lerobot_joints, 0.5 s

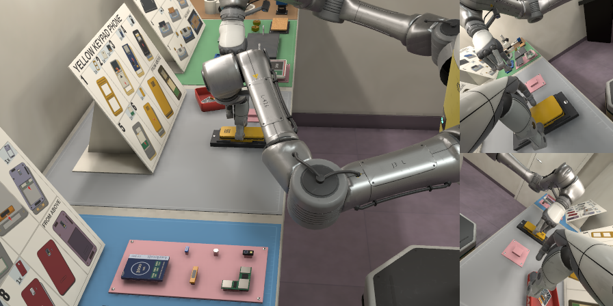R joints 80 57 -49 92 116 -81 -35, 650 -162 85, -1 0 -100, 0 100 0, 15, tips 16 29 122, 18 73 123, 7 47 80, -11 43 71. L joints 73 42 -44 100 102 -79 -17, 617 27 29, -7 -3 -100, -3 100 -2, 25, tips 15 -22 122, 17 -77 124, 7 -49 67, -11 -46 60. Torso joints 455. Base. Camera 467 1250 740, 13 -84 -53, -99 -13 -4
{"right_j1.pos": 79.6, "right_j2.pos": 57.5, "right_j3.pos": -48.7, "right_j4.pos": 92.1, "right_j5.pos": 116.4, "right_j6.pos": -81.3, "right_j7.pos": -34.9, "right_grip.pos": 14, "right_thumb_x.pos": 16.1, "right_thumb_y.pos": 28.6, "right_thumb_z.pos": 122.0, "right_index_x.pos": 17.5, "right_index_y.pos": 72.9, "right_index_z.pos": 123.4, "right_middle_x.pos": 7.1, "right_middle_y.pos": 46.8, "right_middle_z.pos": 80.2, "right_ring_x.pos": -10.7, "right_ring_y.pos": 43.3, "right_ring_z.pos": 71.2, "left_j1.pos": 72.7, "left_j2.pos": 41.9, "left_j3.pos": -43.9, "left_j4.pos": 99.7, "left_j5.pos": 101.6, "left_j6.pos": -78.5, "left_j7.pos": -17.2, "left_grip.pos": 24, "left_thumb_x.pos": 15.0, "left_thumb_y.pos": -22.0, "left_thumb_z.pos": 122.2, "left_index_x.pos": 17.3, "left_index_y.pos": -77.1, "left_index_z.pos": 123.5, "left_middle_x.pos": 6.6, "left_middle_y.pos": -48.7, "left_middle_z.pos": 67.4, "left_ring_x.pos": -11.1, "left_ring_y.pos": -46.1, "left_ring_z.pos": 60.2, "t1.pos": 454.9, "forward.pos": 0.0, "left.pos": 0.0, "turn_left.pos": 0.0}

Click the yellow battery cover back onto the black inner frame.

{"right_j1.pos": 79.6, "right_j2.pos": 57.5, "right_j3.pos": -48.7, "right_j4.pos": 92.2, "right_j5.pos": 116.4, "right_j6.pos": -81.3, "right_j7.pos": -34.9, "right_grip.pos": 14, "right_thumb_x.pos": 15.7, "right_thumb_y.pos": 28.6, "right_thumb_z.pos": 121.9, "right_index_x.pos": 17.3, "right_index_y.pos": 72.8, "right_index_z.pos": 123.3, "right_middle_x.pos": 7.1, "right_middle_y.pos": 46.9, "right_middle_z.pos": 79.6, "right_ring_x.pos": -10.7, "right_ring_y.pos": 43.5, "right_ring_z.pos": 70.8, "left_j1.pos": 72.8, "left_j2.pos": 41.9, "left_j3.pos": -43.9, "left_j4.pos": 99.5, "left_j5.pos": 101.7, "left_j6.pos": -78.6, "left_j7.pos": -17.3, "left_grip.pos": 28, "left_thumb_x.pos": 14.9, "left_thumb_y.pos": -19.1, "left_thumb_z.pos": 121.7, "left_index_x.pos": 16.9, "left_index_y.pos": -81.4, "left_index_z.pos": 123.2, "left_middle_x.pos": 6.6, "left_middle_y.pos": -47.6, "left_middle_z.pos": 73.7, "left_ring_x.pos": -11.1, "left_ring_y.pos": -45.0, "left_ring_z.pos": 65.9, "t1.pos": 455.0, "forward.pos": 0.1, "left.pos": 0.0, "turn_left.pos": 0.0}
